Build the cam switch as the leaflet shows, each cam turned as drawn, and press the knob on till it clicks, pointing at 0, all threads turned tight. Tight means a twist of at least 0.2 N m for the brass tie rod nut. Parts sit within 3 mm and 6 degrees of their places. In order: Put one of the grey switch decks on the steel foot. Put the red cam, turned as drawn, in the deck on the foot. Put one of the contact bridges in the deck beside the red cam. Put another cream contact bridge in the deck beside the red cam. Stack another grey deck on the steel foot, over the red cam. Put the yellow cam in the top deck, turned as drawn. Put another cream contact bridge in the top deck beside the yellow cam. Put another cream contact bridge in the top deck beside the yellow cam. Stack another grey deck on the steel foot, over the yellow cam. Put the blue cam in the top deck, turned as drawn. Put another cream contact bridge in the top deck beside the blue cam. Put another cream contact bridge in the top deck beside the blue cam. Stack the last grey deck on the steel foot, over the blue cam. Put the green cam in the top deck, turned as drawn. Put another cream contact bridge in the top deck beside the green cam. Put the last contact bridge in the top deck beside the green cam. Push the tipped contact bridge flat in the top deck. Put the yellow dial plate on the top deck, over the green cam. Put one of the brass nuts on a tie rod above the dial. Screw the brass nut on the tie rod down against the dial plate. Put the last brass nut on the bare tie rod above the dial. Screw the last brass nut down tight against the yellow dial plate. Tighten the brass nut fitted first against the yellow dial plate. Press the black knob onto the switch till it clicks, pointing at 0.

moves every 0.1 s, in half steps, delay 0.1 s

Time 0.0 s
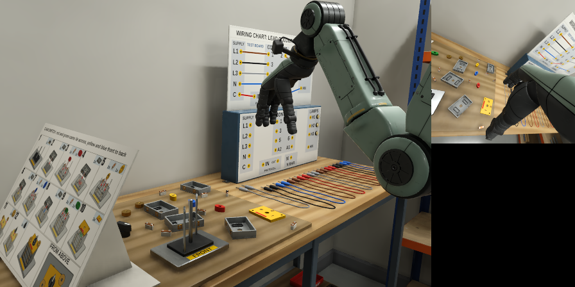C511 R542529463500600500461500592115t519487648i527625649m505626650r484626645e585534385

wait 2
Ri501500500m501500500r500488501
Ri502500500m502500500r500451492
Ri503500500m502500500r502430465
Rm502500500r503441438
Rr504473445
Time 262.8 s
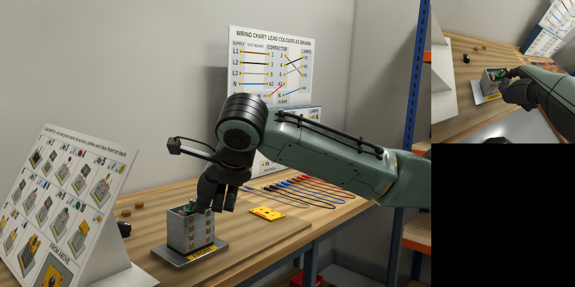C511 R501573411484599501502500600000t542593613i537632645m507548578r486545571e597537376

R498500499
hold
hold
Ri501502499
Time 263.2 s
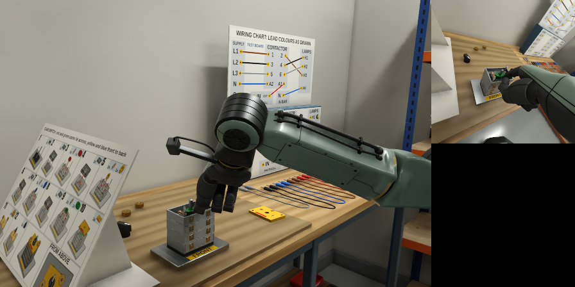C511 R501573411484599501502500600000t542593613i537633645m507548578r486545571e597537376

hold
Ri500502499
hold
Ri500501499
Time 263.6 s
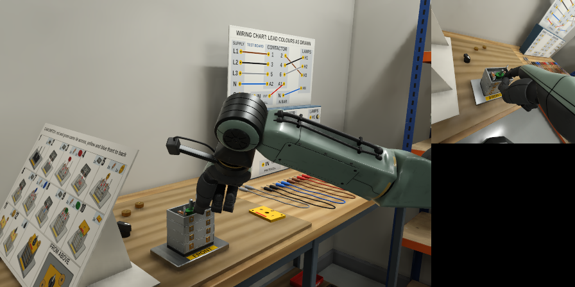C511 R501574411484599500502500600000t542593613i537633645m507548578r486545571e597537376

hold
Ri500501500
R498500499i500500501
hold
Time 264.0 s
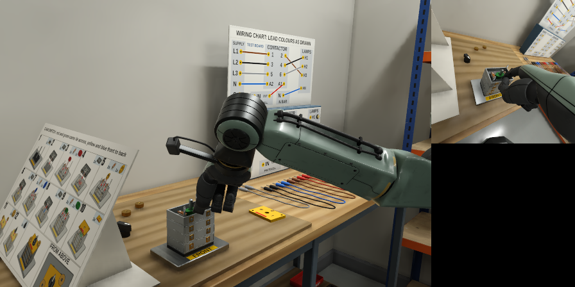C511 R501574411484599500502500600000t542593613i537633644m507548578r486545571e597537376

R499500497
Ri500501499
R498498499
Ri500499500
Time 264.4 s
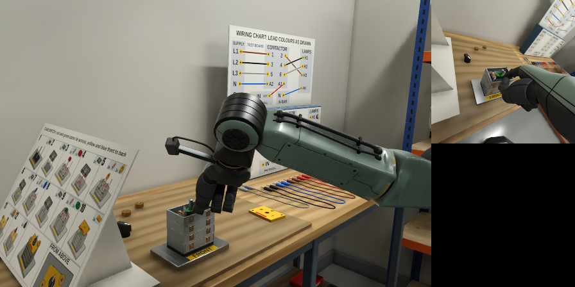C511 R501573410484599501502500600000t542593613i537633645m507548578r486545571e597537376

R500500500
Ri500498501
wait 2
R500498500
hold
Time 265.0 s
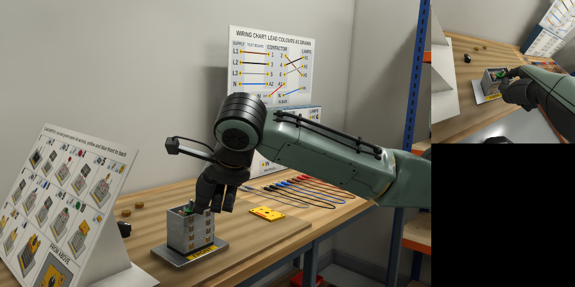C511 R501573410484599500502500600000t542593613i537632645m507548578r486545571e597537377

R500496500
R500494500
R500492500
R500490500
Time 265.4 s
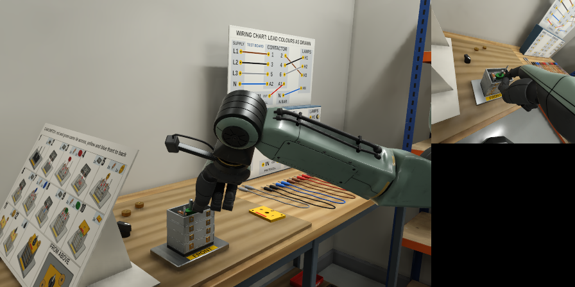C511 R501572410484599500502500600000t542593613i537631645m507548578r486545571e597537377

R501486498
R501484498
R502482496
R502482496
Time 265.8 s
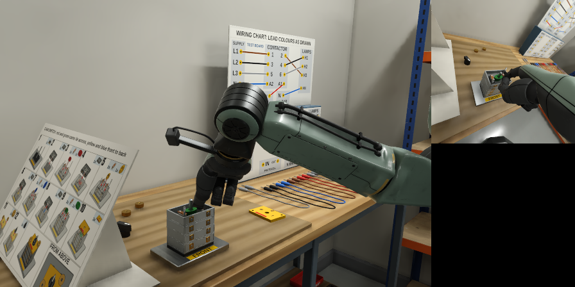C511 R501569410484599500502500600000t542593613i537631645m507548578r486545571e596537377

hold
R500498500
R500500500
hold
R500494500
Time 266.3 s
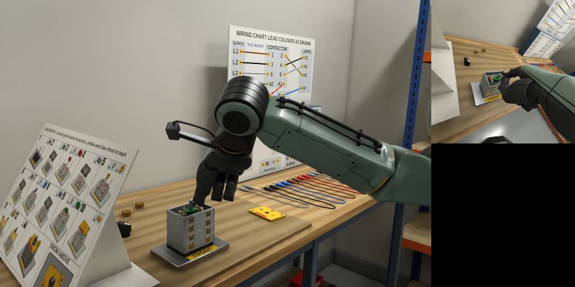C511 R501567410484599500502500600000t542593613i537631645m507548578r486545571e596537377

R500480500
R500468500
R500464500
R500472500
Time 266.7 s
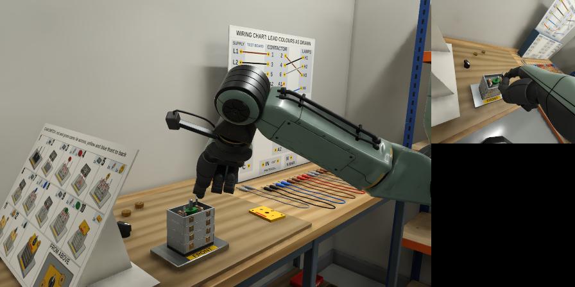C511 R501562410484599500502500600000t542593613i537631645m507548578r486545571e594537377

R500486500
R500496500
hold
hold
Rt500499501
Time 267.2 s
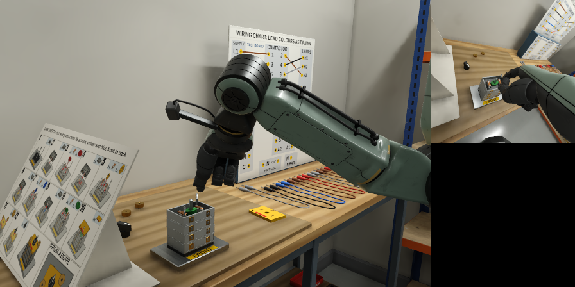C511 R501560410484599500502500600000t542593613i537631645m507548578r486545571e593537377

Rt499486515i496499501m501500501r500500501
Rt493453534i490497502m501501505r500501503
Rt485420536i486495503m501501507r500502505
Rt483413519i488494502m500503510r501501505
Rt484438501i493496501m500503508r500502505
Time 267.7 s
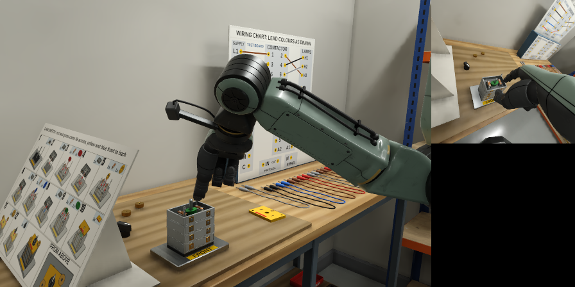C511 R501560410484599500502500600020t536551647i527629647m508549582r486546573e593537377

Rt491468494r500502504
hold
Rm500501500
Rr500500501
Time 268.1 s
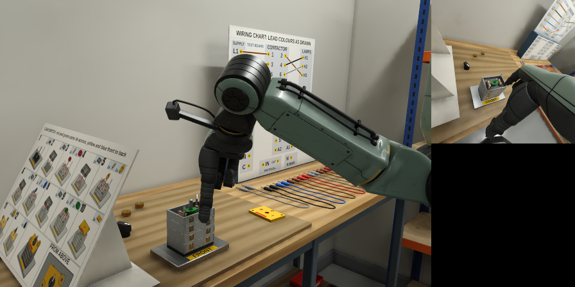C511 R501560410484599500502500600081t520488648i520625648m508552590r487548579e593537377

hold
Rt499502501i499497501
R506502510500504500500t499509502i499490502
R513508527501508498500t500512501i500487501
R525516549501516498500t500513501i500487501
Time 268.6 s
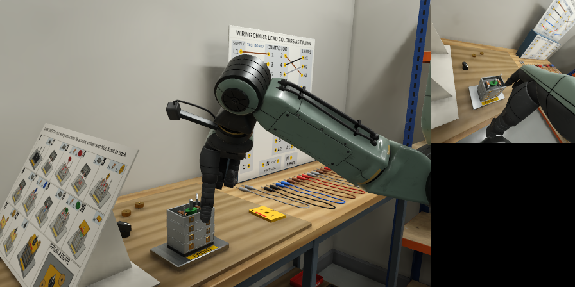C511 R502560411484599501504500600074t519492649i519618650m508553590r487548580e593537377

R537522568500524496500t500510500i500489500
R544524581500528496500t500510500i500490500
R547526587500530496500t500509499i500489493
R550530591501532494500t500510494i500494495
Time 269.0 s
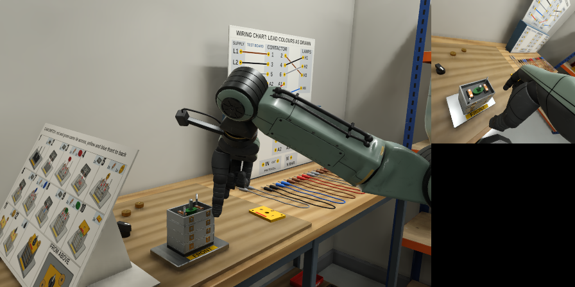C511 R510565427487599503522500598053t520506649i520603650m508553590r487548580e594537376

R549528593501532494500t500507492i500496493
R549528593501532494500t500503495i500498496
R550530591501532494500t500501496
R549530593499532493500t502500498i500500499
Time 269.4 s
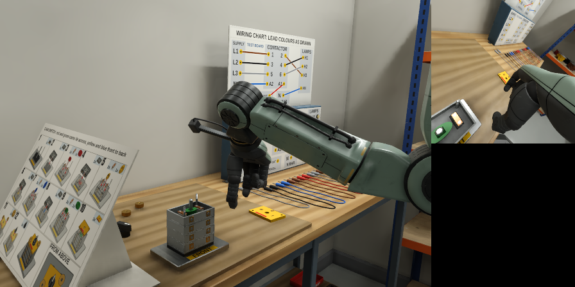C511 R522572449493600504547500588040t520515642i520596641m508553590r487548580e589537378

R549528593499532493500t499501498
R547528592500530496500t499501499
R547530592500530496500
R547528589498530495500
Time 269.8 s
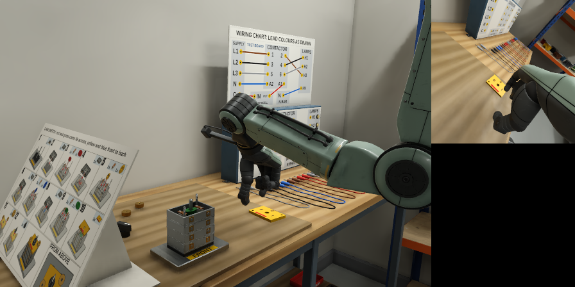C511 R532578467497600503564500577039t520516640i520596641m508553590r487548580e583537383

R545526584498530495500
R537522568500524496500
R525518549500516496500
R513510527501510498500
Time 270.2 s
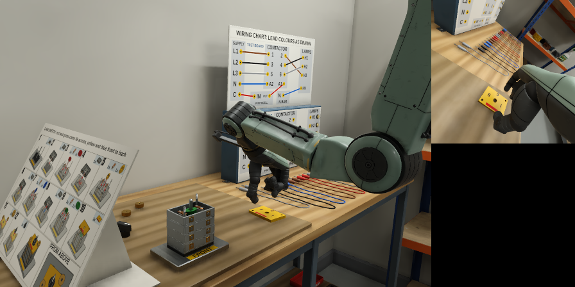C511 R541584484501600501578499562039t520517640i520596641m508553590r487548580e575534396

R506502510
R502500501
hold
hold
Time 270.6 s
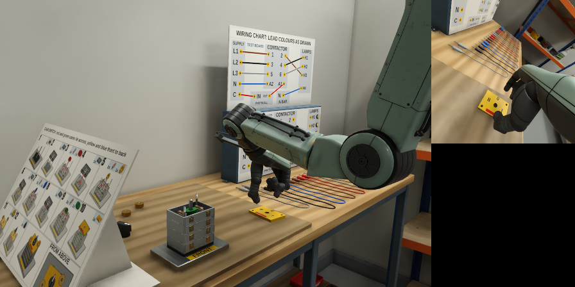C511 R542584486501600501579498561039t520517640i520596641m508553590r487548580e575534397

R499508502
R499520502
R500530500
R500534500
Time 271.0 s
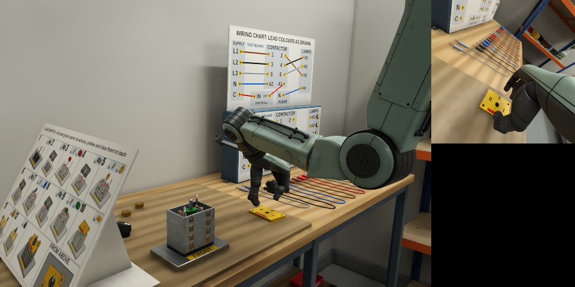C511 R542587486501600502579498561039t520517640i520596641m508553590r487548580e575534397

R498530499
R498522499
R500516500
R500514500i500500499
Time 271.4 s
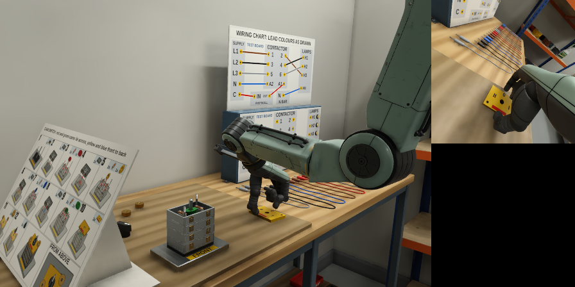C511 R542593486501600502579498561039t520517640i520596641m508553590r487548580e575534397

R501514498t501503494i501496494
R500514500t502504492i502495492
R502512501t502504492i502496492
Rt500505500i500497501
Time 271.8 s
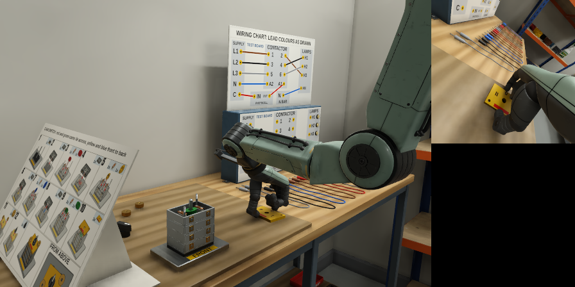C511 R542597486501600502579498561034t521520633i521593633m508553590r487548580e575534397

R500500500t499503503i500497503m500500498r500500498
Rt500505499i500495499m500500497r500500497
R501502498i501495497m500500497
R501504498498500499500r500500498
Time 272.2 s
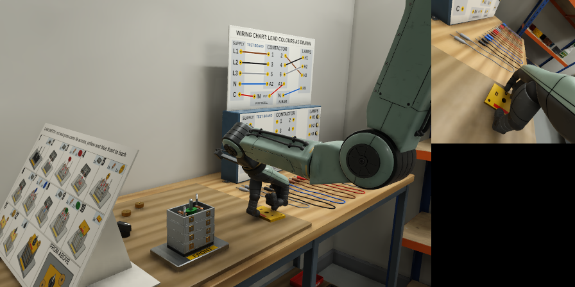C511 R542596486501600502579498561032t521521633i521591634m508553587r487548578e574534397

R500502500m500500499
R500498500
R500496500
R500492500
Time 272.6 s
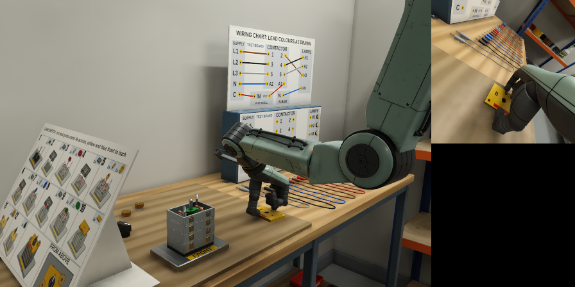C511 R542596486501600501579498561032t521521632i521591633m508553586r487548576e574534397

R500488500
R500486500t500505499i501494498m500500498r500501499
R500482500
R500478500t500507499i501493498r500501498
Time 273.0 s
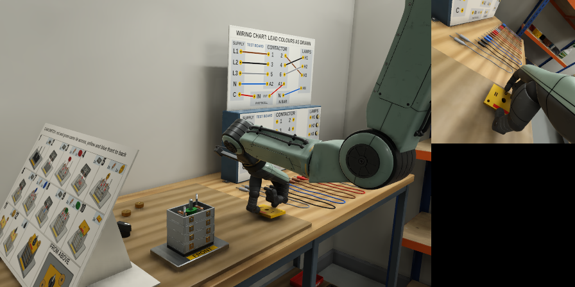C511 R542593486501600501579498561032t521521632i521591633m508553585r487549576e574534397

R500484500
Rt501508499i501492498m500500498r500500498
R500498500
Rt501510498i501490497
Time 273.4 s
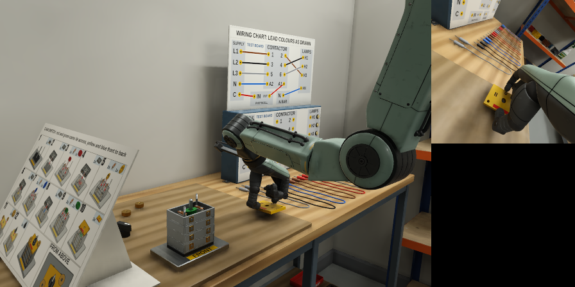C511 R542591486501600501579498561032t521521633i521591633m508553583r487550573e575534397

hold
R497488496500498500500t500511498i501489497m500500499r500500499
R493472492500494500500t501512497
R484460483500486500500
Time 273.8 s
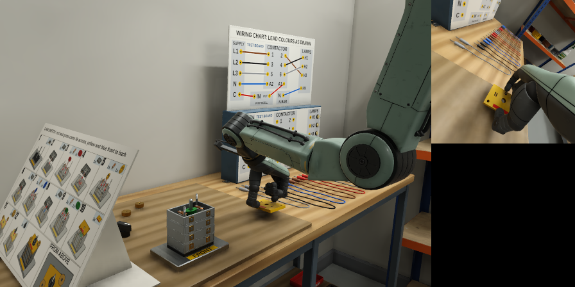C511 R541589485501600501579498562032t521521633i521591633m508553582r487549573e575534397

R476454472500476500500t501513497i502487496m500500498r500501499
R469456464500468500500
R465462459502464501500t500515497i502486496r500501498
R463468458502464501500
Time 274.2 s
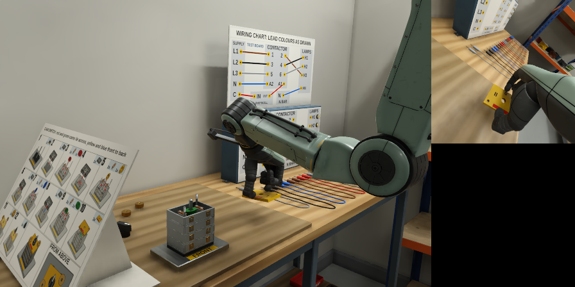C511 R536579479501600502565498576032t521521633i521591633m508553580r487550572e577535392

R463472458499464502500t500516496i502485495m500500499
R461476458499464502500
R461478458499464502500t501517495i503484495m500501498r500500499
R463478458499464502500
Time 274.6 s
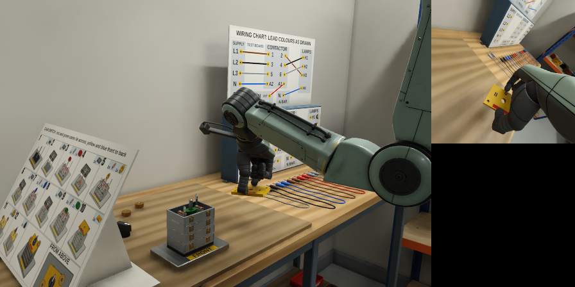C511 R526573468500600503539498592032t521521633i521591633m508553579r487551570e583537384

R463476458499464502500t501519494i503482494
R463476458499464502500
R462478460499464502500t501520494i502481494m501500499r500501499
R462478460499464502500
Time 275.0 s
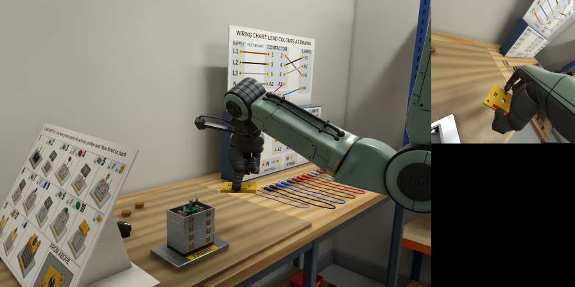C511 R519568460498600502515498599032t521521633i522591633m508554578r487551569e586537381

R463478458499462502500
R463476458499464502500t501521494i503480493m500500499r500500499
R463476458499464502500
R463476458499464502500
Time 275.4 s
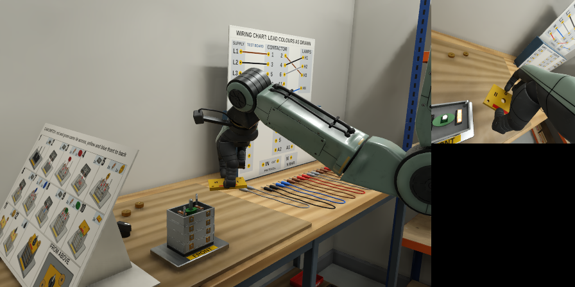C511 R509562450497600502484498599032t521521633i521591633m509554576r487552568e589537378

R465478459499464502500
R463478458497464501500
R462480460497464501500
R462484460498464504500
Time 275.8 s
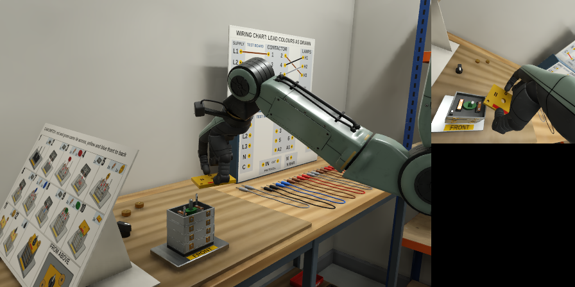C511 R502558442497600501460498592032t521521633i521591633m508554576r487551568e589537378

R463490458498464504500
R464502461499464502500
R466514465497468501500
R475526474497476501500
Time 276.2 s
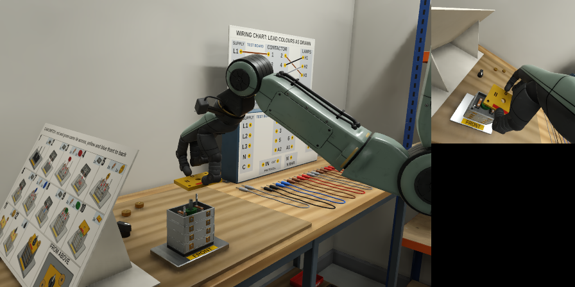C511 R494557433496600499437498578032t521521633i521591633m508554576r487551568e588537378

R488536485499486502500
R495528493
R499512497
R500500500500500500500
